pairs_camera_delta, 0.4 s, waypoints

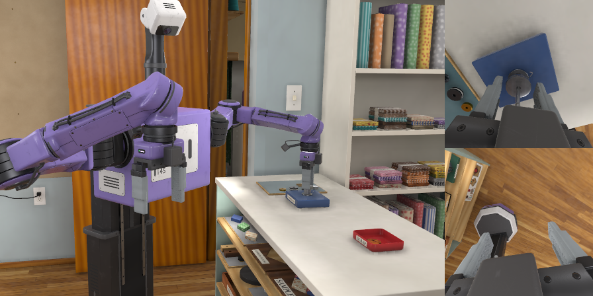R -124 106 985, -1 99 17, -61 13 -79, 94. L 311 130 1804, -2 99 17, -36 15 -92, 54. Base. Camera 506, 1 -99 -17

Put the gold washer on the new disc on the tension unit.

R: position x=+0 y=+0 z=+0 | L: position x=-1 y=-53 z=-4 rotation rx=+0.0 ry=-1.0 rz=-0.2 | base forward=+0 left=+0 turn_left=+0.0
